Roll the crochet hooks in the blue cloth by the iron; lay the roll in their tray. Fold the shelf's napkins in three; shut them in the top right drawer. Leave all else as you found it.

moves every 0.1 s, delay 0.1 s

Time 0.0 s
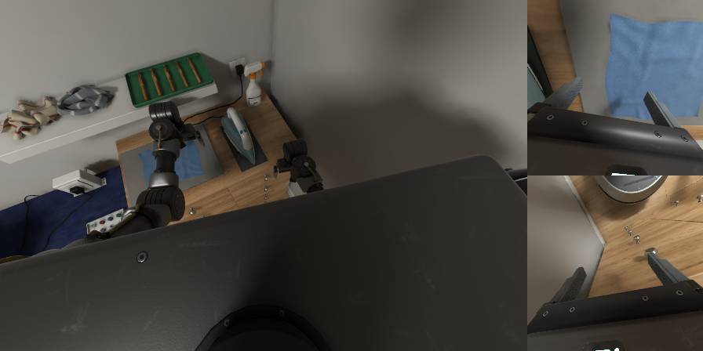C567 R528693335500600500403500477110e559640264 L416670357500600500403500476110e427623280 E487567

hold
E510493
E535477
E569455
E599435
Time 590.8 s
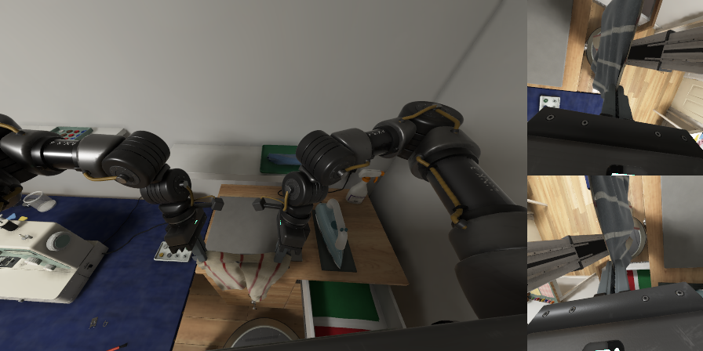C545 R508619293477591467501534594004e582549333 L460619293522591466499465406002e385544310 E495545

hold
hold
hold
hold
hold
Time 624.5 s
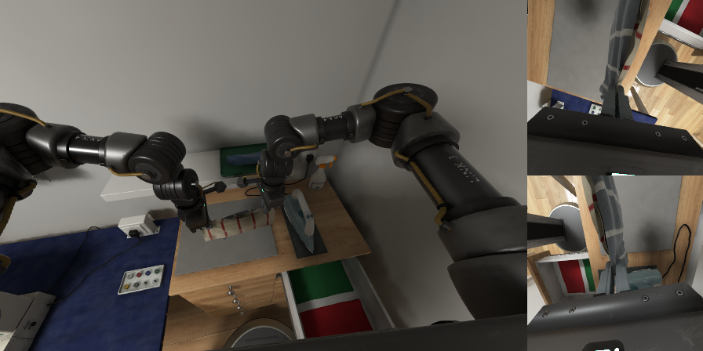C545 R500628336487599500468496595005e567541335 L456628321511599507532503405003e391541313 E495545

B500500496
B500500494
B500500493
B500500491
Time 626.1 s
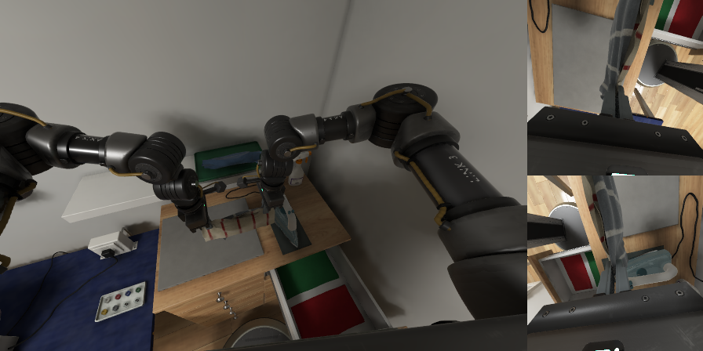C545 R500628336487599500468496595005e567541335 L456628321511599507532503405003e391541313 E495545

B500500484
B500500485
B500500486
B500500487
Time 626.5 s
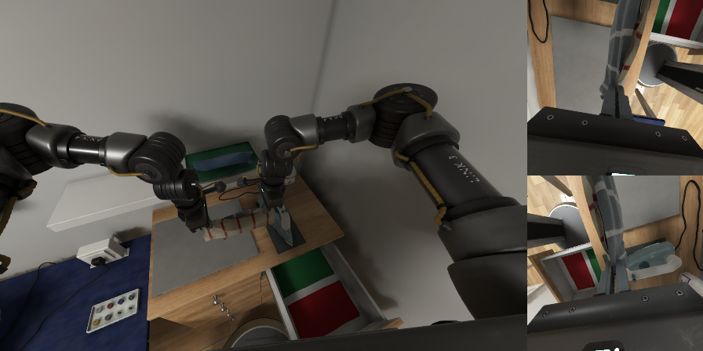C545 R500628336487599500468496595005e566541335 L456628321511599507532503405003e390541313 E495545

B500500488
B500500490
B500500492
B500500493
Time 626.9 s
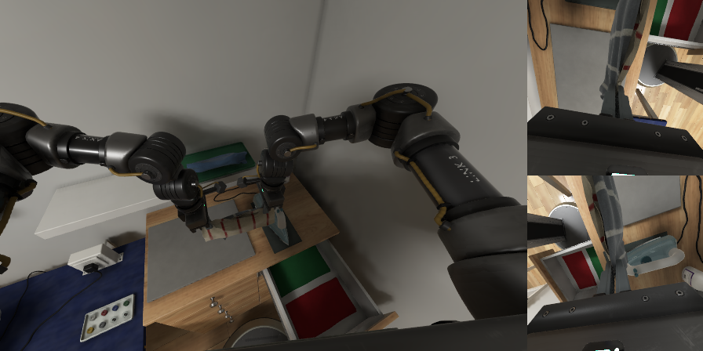C545 R500628336487599500468496595005e566541335 L456628321511599507532503405003e391541313 E495545

B500500495
B500500497
hold
B500500498
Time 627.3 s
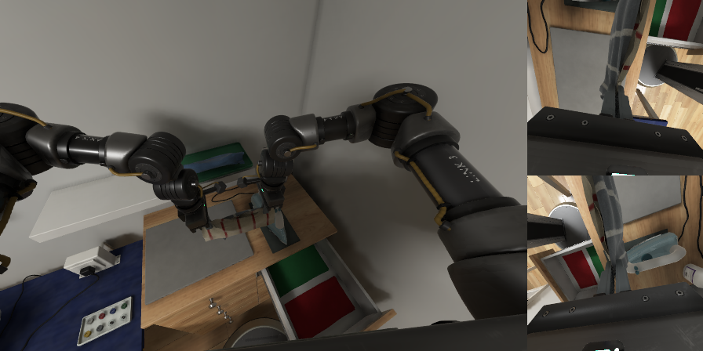C545 R500628336487599500468496595005e567541335 L456628321511599507532503405003e391541313 E495545

B500500495
B500500491
B500500487
B500500485
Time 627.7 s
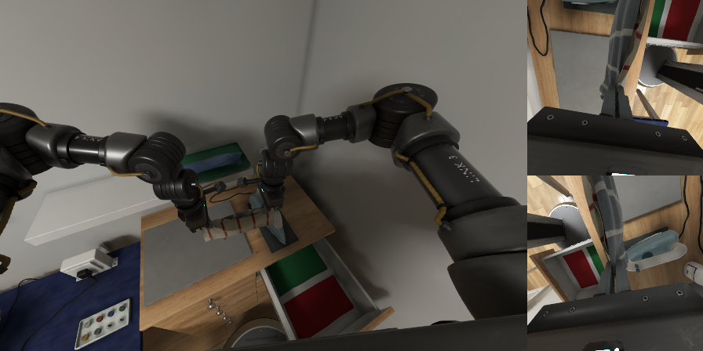C545 R500628336487599500468496595005e567541335 L456628321511599507532503405003e391541313 E495545

B500500484
B500500485
B500500486
B500500489
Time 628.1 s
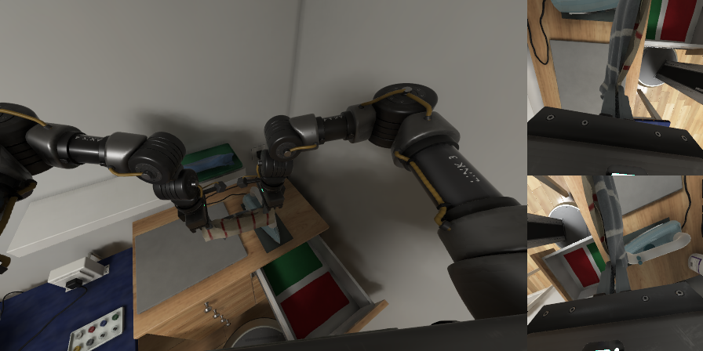C545 R500628336487599500468496595005e566541335 L456628321511599507532503405003e390541313 E495545

B500500491
B500500495
B498500495
B488500486
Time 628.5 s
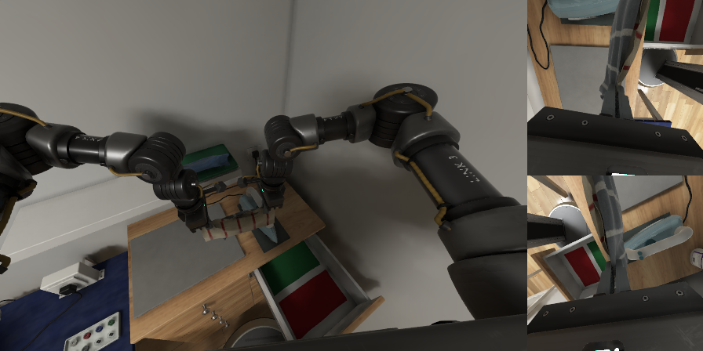C545 R500628336487599500468496595005e567541334 L456628321511599507532503405003e391541313 E495545

B473501469
L502498496 B459502453
R505496492 B449503442
L506496490 B444503438
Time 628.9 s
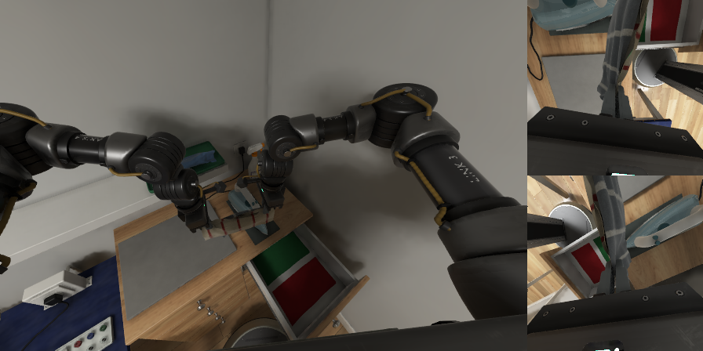C545 R501629335488599499467497595005e568541331 L456629320511599506532502405003e392541310 E495545

R503497493 B445503439
B451502445
B462501458
B476501474
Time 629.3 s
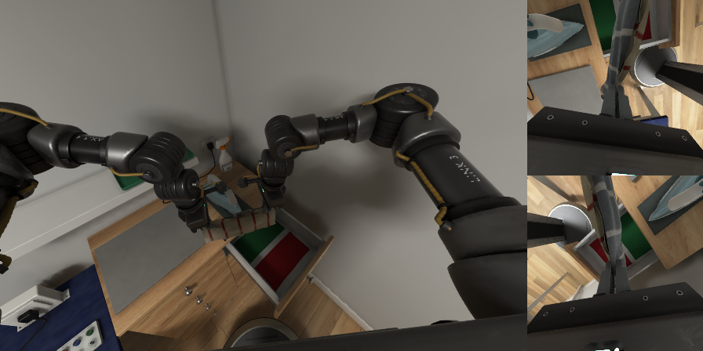C545 R500628337487599501468495594005e566541337 L456628322510599508532504405003e390541316 E495545

R496503507 L496504507
R498502504 L498502504
R499501503
hold
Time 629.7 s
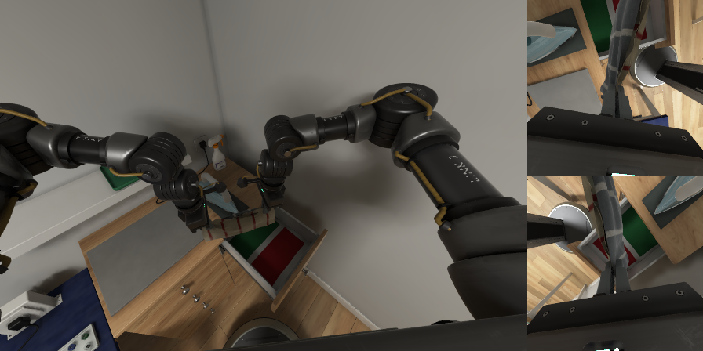C545 R500628336487599499468497595005e567541334 L456629321511599507532503405003e391541313 E495545

hold
hold
hold
hold
